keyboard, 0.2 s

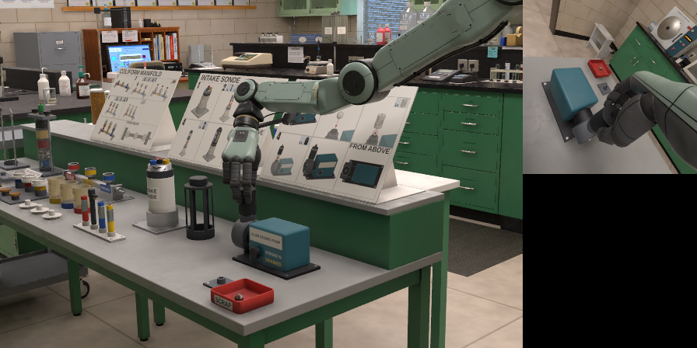R -45 418 1722, 0 100 0, -27 0 -96, 42, tips 19 25 149, 31 86 150, 8 87 150, -13 49 79. Base. Camera 578, 0 21 98, 100 2 0

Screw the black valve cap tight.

> q1 x12 middle 0 -2 0
